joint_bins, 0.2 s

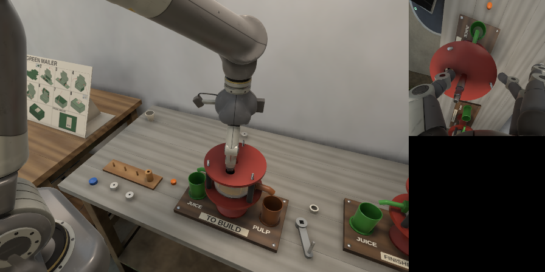R joints 6 15 -13 107 -15 70 -69, 528 -136 226, -1 1 -100, 87 49 0, 97, tips 0 -61 176, 30 118 163, 0 59 179, -30 120 161. Torso joints 704. Base. Camera 98 -404 658, 60 51 -61, 63 -77 -3

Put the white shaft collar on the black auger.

128 128 128 128 128 128 128 172 128 129 128 128 130 126 128 128 128 128 128 128 128 128 128 128
